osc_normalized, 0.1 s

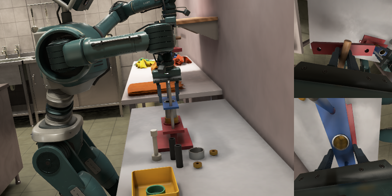R 383 20 172, 1 -2 -100, -100 1 -1, 56. L 434 295 369, -1 0 -100, -1 -100 0, 22. Base. Camera 320 -1334 496, -2 97 -22, 99 -1 -11

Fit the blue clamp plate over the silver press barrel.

[0.000, 0.000, -0.021, 0.000, 0.000, 0.000, 0.16, 0.000, 0.000, 0.000, 0.000, 0.000, 0.000, 1.00, 0.000, 0.000, 0.000]
